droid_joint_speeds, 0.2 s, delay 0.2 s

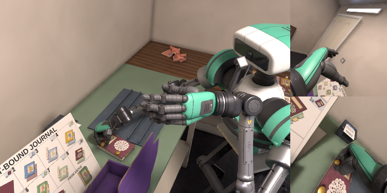R joints 40 36 -42 90 13 -85 72, 571 -272 44, 0 0 -100, 76 -64 0, 9, tips 15 30 124, 16 62 125, 6 45 63, -10 42 56, -22 42 51. L joints 59 30 -7 131 24 -84 99, 500 179 609, 73 -67 -11, -68 -70 -22, 96, tips 15 12 123, 21 -106 124, 4 -106 125, -13 -107 122, -28 -104 102. Torso joints 292. Base. Camera 708 705 979, -27 -79 -56, -96 28 6

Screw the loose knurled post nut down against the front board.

[-0.11, 0.58, 0.02, 0.13, 1.12, 1.21, -1.81, 0.87, 0.000, -0.009, -0.001, 0.000, 0.008, -0.004, 0.000, 0.000, 0.000, 0.000, 0.000, 0.000, 0.000, 0.000, 0.000, 0.00, 0.00, 0.00, -0.01, 0.00, 0.01, 0.00, 0.00, 0.000, 0.000, 0.000, 0.000, 0.000, 0.000, 0.000, 0.000, 0.000, 0.000, 0.000, 0.000, 0.000, 0.000, 0.000, 0.000, 0.000, 0.000, 0.00]
